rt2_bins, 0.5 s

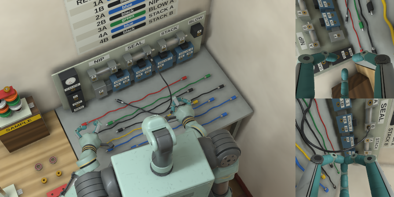R 480 -243 135, 96 0 -28, 22 -62 76, 0, tips 0 -10 133, 5 2 132, -7 3 133. L 465 162 139, 87 -24 -42, -48 -23 -85, 41, tips 0 29 132, 25 -14 133, -25 -14 133. Base. Camera -389 181 1761, 48 -16 -86, -33 -95 -1

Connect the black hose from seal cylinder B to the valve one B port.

0 127 128 128 128 128 128 255 128 128 128 128 128 128 128 128 128 127 128 129 128 128 128 180 128 128 128 128 128 128 128 128 128 142 102 106
